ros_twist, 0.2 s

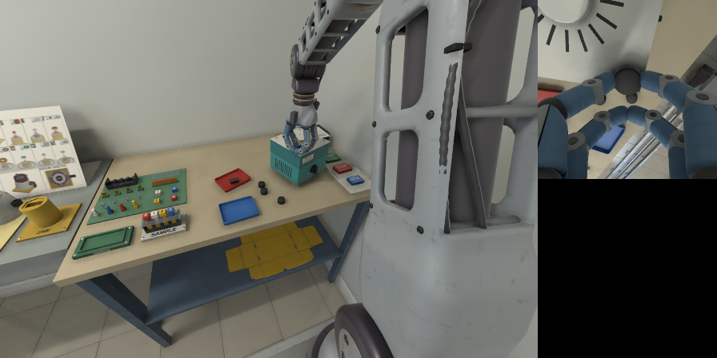R 831 -119 172, 0 0 -100, -85 -52 0, 21, tips 18 -18 146, 18 19 147, -18 6 142, -18 -5 142. Base. Head -19 39. Camera 321 162 502, 74 -26 -63, -33 -94 0

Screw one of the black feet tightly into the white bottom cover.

twist: {linear: {x: 0.027, y: 0.005, z: 0.002}, angular: {x: 0.04, y: 0.00, z: -1.80}}
gripper: {position: 0.006}
thumb: {thumb_x: 0.000, thumb_y: 0.000, thumb_z: 0.000}
index: {index_x: 0.000, index_y: 0.000, index_z: 0.000}
middle: {middle_x: 0.000, middle_y: 0.000, middle_z: 0.000}
ring: {ring_x: 0.000, ring_y: 0.000, ring_z: 0.000}
cmd_vel: {linear: {x: 0.000, y: 0.000}, angular: {z: 0.00}}
head: {pan: 0.00, tilt: 0.00}
